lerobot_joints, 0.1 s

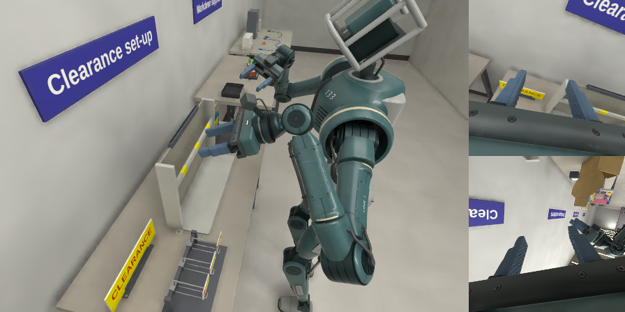R joints 53 27 -29 137 -117 68 -3, 381 11 549, 42 88 -21, -87 33 -37, 64. L joints -1 69 47 140 -116 85 40, 398 397 551, 91 9 -40, 13 -99 8, 63. Torso joints 478. Base. Camera 220 861 900, 19 -76 -62, -96 -26 3
{"right_j1.pos": 53.3, "right_j2.pos": 27.4, "right_j3.pos": -29.3, "right_j4.pos": 136.8, "right_j5.pos": -116.5, "right_j6.pos": 67.9, "right_j7.pos": -2.5, "right_grip.pos": 59, "left_j1.pos": -1.3, "left_j2.pos": 68.7, "left_j3.pos": 47.5, "left_j4.pos": 139.5, "left_j5.pos": -116.0, "left_j6.pos": 85.0, "left_j7.pos": 40.0, "left_grip.pos": 57, "t1.pos": 478.4, "forward.pos": 0.0, "left.pos": 0.0, "turn_left.pos": 0.0}

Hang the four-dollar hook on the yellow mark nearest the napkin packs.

{"right_j1.pos": 50.2, "right_j2.pos": 36.6, "right_j3.pos": -24.3, "right_j4.pos": 137.7, "right_j5.pos": -107.4, "right_j6.pos": 69.3, "right_j7.pos": -9.2, "right_grip.pos": 28, "left_j1.pos": -4.3, "left_j2.pos": 69.6, "left_j3.pos": 39.1, "left_j4.pos": 135.0, "left_j5.pos": -120.6, "left_j6.pos": 78.8, "left_j7.pos": 38.6, "left_grip.pos": 27, "t1.pos": 478.4, "forward.pos": 0.0, "left.pos": 0.0, "turn_left.pos": 0.0}
